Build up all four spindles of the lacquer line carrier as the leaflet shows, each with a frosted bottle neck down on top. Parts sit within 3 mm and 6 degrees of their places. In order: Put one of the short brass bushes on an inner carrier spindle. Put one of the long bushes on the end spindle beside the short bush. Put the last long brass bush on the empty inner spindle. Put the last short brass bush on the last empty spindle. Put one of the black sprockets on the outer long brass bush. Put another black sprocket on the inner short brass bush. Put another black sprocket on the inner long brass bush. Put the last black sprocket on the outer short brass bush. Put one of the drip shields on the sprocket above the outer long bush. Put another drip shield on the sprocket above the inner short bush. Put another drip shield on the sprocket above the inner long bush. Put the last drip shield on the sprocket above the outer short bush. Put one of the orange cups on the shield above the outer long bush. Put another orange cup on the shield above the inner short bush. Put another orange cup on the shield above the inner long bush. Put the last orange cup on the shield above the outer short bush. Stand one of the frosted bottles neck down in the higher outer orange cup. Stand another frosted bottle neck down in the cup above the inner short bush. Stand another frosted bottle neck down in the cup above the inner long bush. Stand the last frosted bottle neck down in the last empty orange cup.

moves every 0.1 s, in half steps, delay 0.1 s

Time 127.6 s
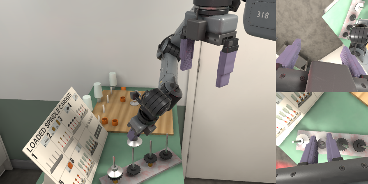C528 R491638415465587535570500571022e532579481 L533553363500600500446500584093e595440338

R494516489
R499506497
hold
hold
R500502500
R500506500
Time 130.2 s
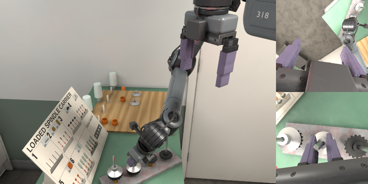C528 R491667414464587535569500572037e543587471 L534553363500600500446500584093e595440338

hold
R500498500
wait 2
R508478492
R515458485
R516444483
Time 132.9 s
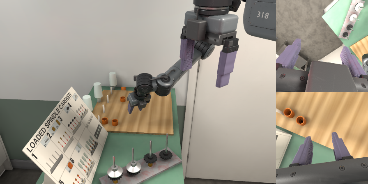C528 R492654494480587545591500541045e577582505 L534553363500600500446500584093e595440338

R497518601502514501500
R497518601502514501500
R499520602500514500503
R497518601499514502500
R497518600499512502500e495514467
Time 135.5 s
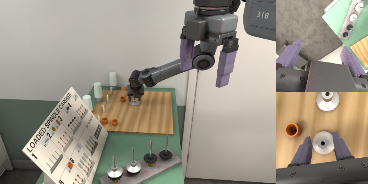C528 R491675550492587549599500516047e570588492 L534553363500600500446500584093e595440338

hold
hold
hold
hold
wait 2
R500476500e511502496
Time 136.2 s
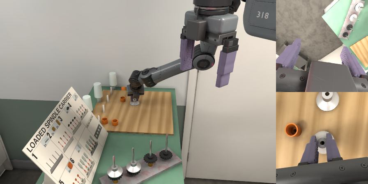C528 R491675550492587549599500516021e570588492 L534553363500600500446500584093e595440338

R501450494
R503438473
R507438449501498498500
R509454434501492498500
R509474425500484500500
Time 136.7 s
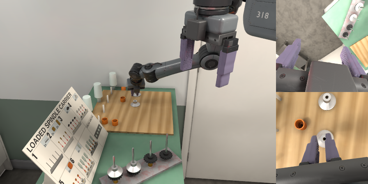C528 R492660538490586549598500520012e580587493 L533553363500600500446500584093e595440338

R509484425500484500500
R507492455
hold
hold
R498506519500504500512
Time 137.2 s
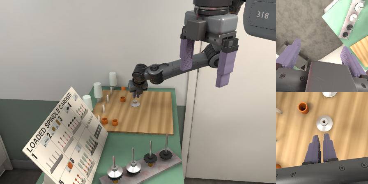C528 R493658530487586549597500525012e586586494 L533553363500600500446500584093e595440338

R497514542500506500536
R492520562500510500500
R492526568500514500500
R494532554
R498534530
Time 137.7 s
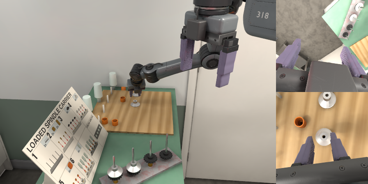C528 R491665545492586550599500517048e577587493 L533553363500600500446500584093e595440338

R500522509500500500500
hold
hold
hold
R502518501
R501534503
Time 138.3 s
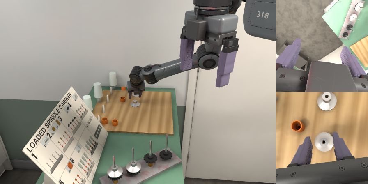C528 R492669546492586550599500517048e575588493 L533553363500600500446500584093e595440338

R502536501
R500530500e483504488
R500518500
hold
hold
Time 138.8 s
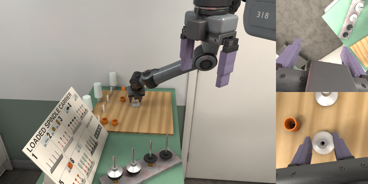C528 R492675546492586549599500517048e572588491 L533553363500600500446500584093e595440338

R500500500500500500464
hold
hold
hold
hold
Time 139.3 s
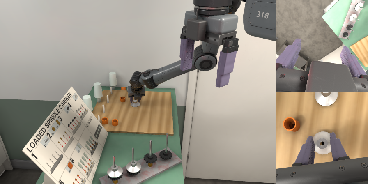C528 R492675547492586550599500517022e572588491 L534553363500600500446500584093e595440338

hold
hold
hold
R501476498
R501452494
R504438476
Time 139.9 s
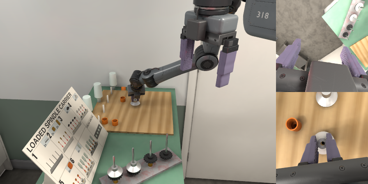C528 R492668545491586550599500517021e575588492 L534553363500600500446500584093e595440338

R508436453
R508454438500492500500
R509474430500484500500
R510480417500482500500
R511478406500484500500e528490517
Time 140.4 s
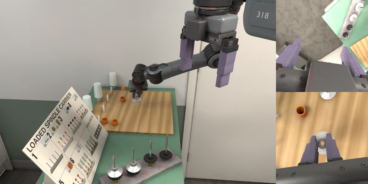C528 R494658528486586549596500526021e587586495 L534553363500600500446500584093e595440338

R510478399500486500500
R510478397498486499500
R511478400499484497500
R512478398501484498500
R510478397500486500500
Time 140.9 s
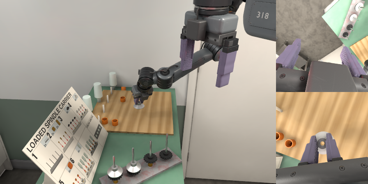C528 R498652500480586546592500540021e585580507 L534553363500600500446500584093e596440338

R512478398498486499500
R510476397498484499500
R510476397500484500500
R510476397500486500500
R510476397500486500500e395482486
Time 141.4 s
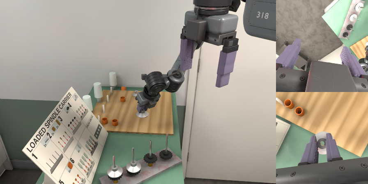C528 R502645469472586542584500554021e558571518 L533553363500600500446500584093e596440338

R510476397499484497500e410492471
R510476399501484498500
R510476397500486500500
R508476398500486500500
R508478403498486499500
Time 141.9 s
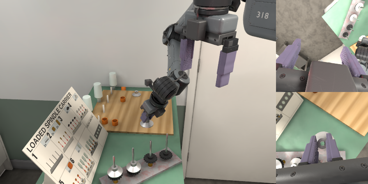C528 R506639442467586538575500566021e538571506 L534553363500600500446500584093e595440338

R508480414498486499500
R508488427500490500500
R507498440500492500500
R504514456500494500500
R504524471500496500500
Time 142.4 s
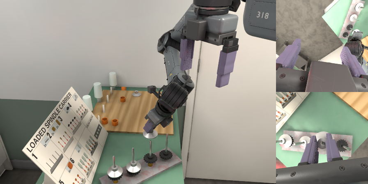C528 R508638426465586536570499571021e533576493 L533553363500600500446500584093e595440338

R502516486
hold
hold
R500500500
hold
R500504500
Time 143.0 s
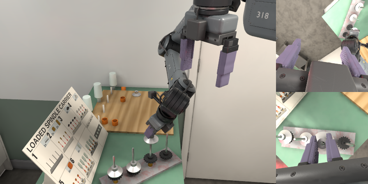C528 R508640424464587535569500572021e534577492 L534553363500600500446500584093e595440338

R499510502
R499512502
R499510502
R500510500
R500512500
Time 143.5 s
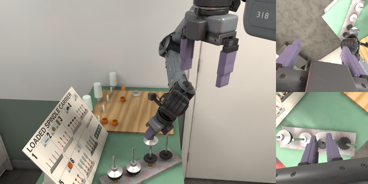C528 R508643424464586535569500572021e535578491 L533553363500600500446500584093e595440338

R500512500
R500508500
hold
hold
R500524500
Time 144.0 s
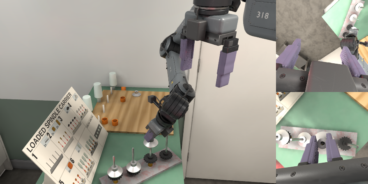C528 R508645424464587535569500572021e535578491 L534553363500600500446500584093e595440338

R500548500
R502560501
R500560500
R500550500
R500534500500498500518
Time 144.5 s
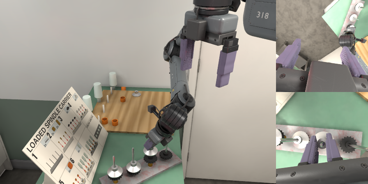C528 R508659424464586535570499572021e541582487 L534553363500600500446500584093e595440338

R500516500
hold
R500500500
hold
hold
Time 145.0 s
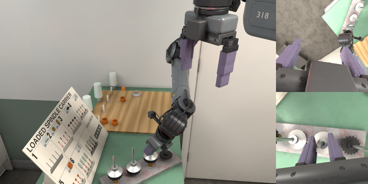C528 R508662424464586535569499572040e542583487 L534553363500600500446500584093e595440338

hold
hold
R509478491
R518454484
R515430485e463480505
R513418495500502500500e460474511
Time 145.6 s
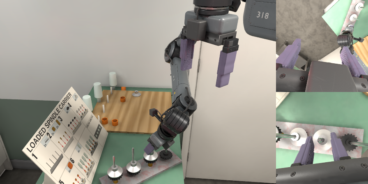C528 R511653422464587535569500573039e537580487 L534553363500600500446500584093e595440338

R503428523500506500500e472472529
R497452551500508500500
R494480567500508500500
R492500573500510500500
R491510586500512500500
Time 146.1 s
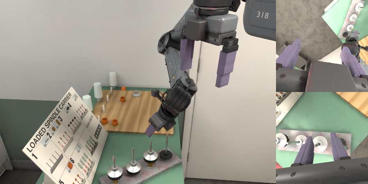C528 R510642433466587536573500568039e535574500 L533553363500600500446500584093e595440338

R489514600502512501503
R488516606502514501500
R489518604500514500500
R489518604500514500500e567494545
R488518606500514500500e579502533
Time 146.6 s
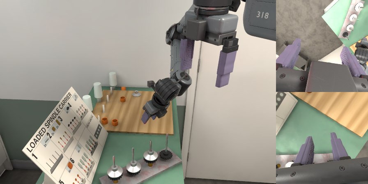C528 R507646460471587540581500559042e550569516 L534553363500600500446500584093e595440338

R487516604500514500500e601512519
R489518604502514501500
R488518606502514501500
R487518608502514501500
R489518609502514501500
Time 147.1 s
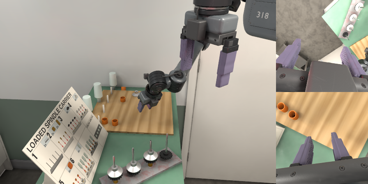C528 R503650489477587544588500547042e583576513 L534553363500600500446500584093e595440338

R490518607501514503503
R488516606499514502500
R489518604500514500500
R489518604502514501500e501524448
R489518604499514502500
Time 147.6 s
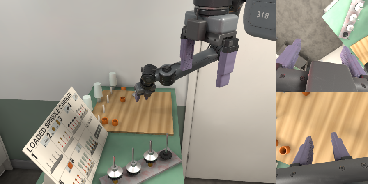C528 R500655523484586548594499533045e594584496 L533553363500600500446500584093e595440338

R489520600499514502500
R489518600500514500500
R488516602500514500500
R487518604500512500500
R488518602500514500503e438502512
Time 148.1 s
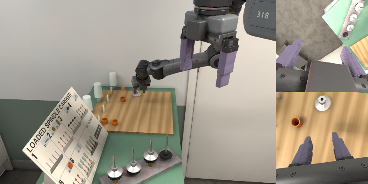C528 R497659549490586549598500521045e583587494 L533553363500600500446500584093e595440338

R487516599499514502500e432498516
R488514591499514502500e433490523
R490516581500512500500e437484529
R493524556500508500500
R495530531
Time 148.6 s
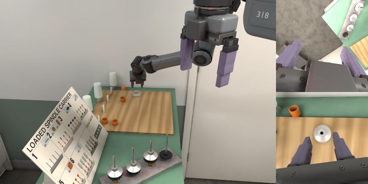C528 R494664574495587550600500509048e566584500 L533553363500600500446500584093e595440338

R498522510
R499508502
hold
hold
R499516502
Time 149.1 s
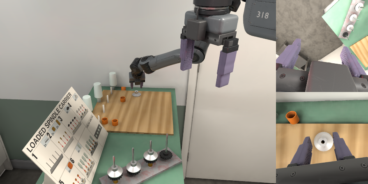C528 R494668577495587550600500509048e563583501 L534553363500600500446500584093e595440338

R498534504
R497536501
R498530499
R500518500
hold
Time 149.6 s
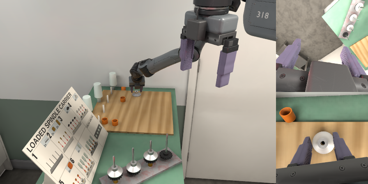C528 R494675577496587550600500509048e557582501 L533553363500600500446500584093e595440338

hold
R500500500500500500464
hold
hold
hold
hold
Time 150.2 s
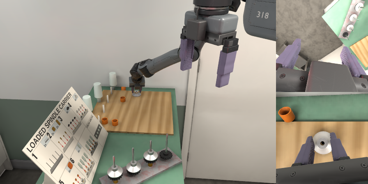C528 R494675577496587550600500509024e557582501 L534553363500600500446500584093e595440338

hold
hold
hold
R500476500
R501452494
R507440475e558520482
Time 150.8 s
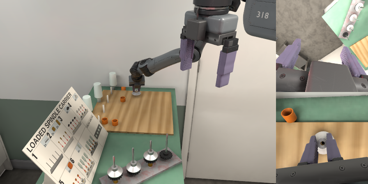C528 R493670577495587550600500509023e562583501 L533553363500600500446500584093e595440338

R513438451e567522473
R516456435500492500500
R516476430500484500500
R517484418501482498500
R518484405501484498500
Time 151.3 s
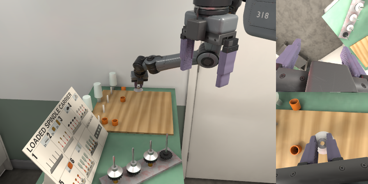C528 R498659559491586550598500518023e581587494 L534553363500600500446500584093e595440338

R520484400498486499500e567500477
R522482400498486499500e563496482
R522482400500486500500
R522482400500486500500
R520482400500486500500
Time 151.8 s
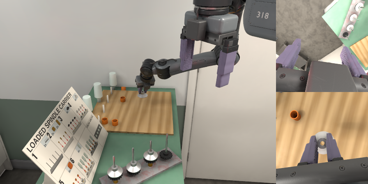C528 R504653529484586548595500532023e598584493 L534553363500600500446500584093e595440338

R519482399500486500500e528474536
R520482401500484500500
R520482400500484500500
R520482400500486500500
R519482399498486499500
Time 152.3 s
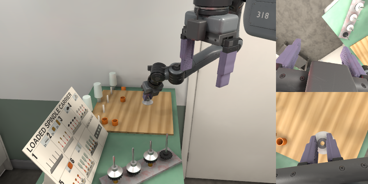C528 R510649503477586545590501544023e598574510 L534553363500600500446500584093e595440338

R519482403499486497500
R517484407499488497500
R516482409501488498500e326448548
R521482404501486498500e339452518
R520480406500486500500
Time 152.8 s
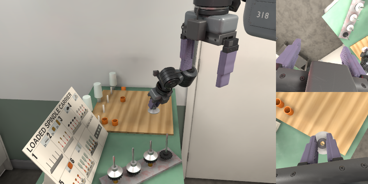C528 R515644477472586542583500556023e556561526 L533553363500600500446500584093e595440338

R523480399498486499500
R520480400500486500500
R518480401500486500500
R516480404500486500500
R514484414500488500500
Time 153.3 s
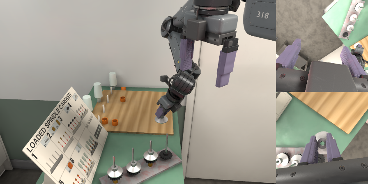C528 R522638448466586537574500567023e537564514 L534553363500600500446500584093e595440338

R513490427500490500500
R513496436500492500500
R509508449500492500500
R506522466
R503522484
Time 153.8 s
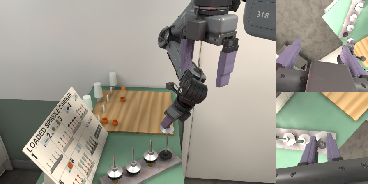C528 R525640434464586535570500572023e535572502 L534553363500600500446500584093e595440338

hold
hold
hold
hold
R500502500
R499508502
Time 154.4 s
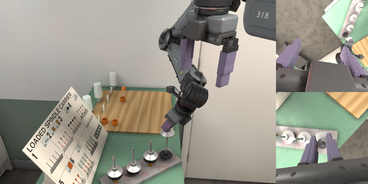C528 R525641434464586535570500572023e535572501 L534553363500600500446500584093e595440338

R499510502
R499510502
R500512500
R500512500
R500510500
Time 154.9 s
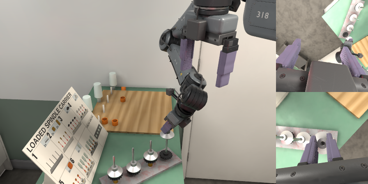C528 R525644434464586535570500572023e536573501 L534553363500600500446500584093e595440338

R500508500
hold
hold
hold
R500520500
R500544500
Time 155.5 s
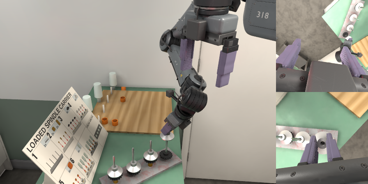C528 R525647434464586535570500572023e537574501 L533553363500600500446500584093e595440338

R502556501
R500558500498498499500
R500558500
R501556498
R500544500500500500500
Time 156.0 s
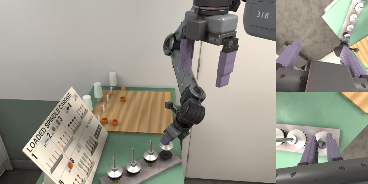C528 R525661435464587535569500572023e542578497 L534553363500600500446500584093e595440338

R500530500500500500516
R500514500
hold
R500500500
hold
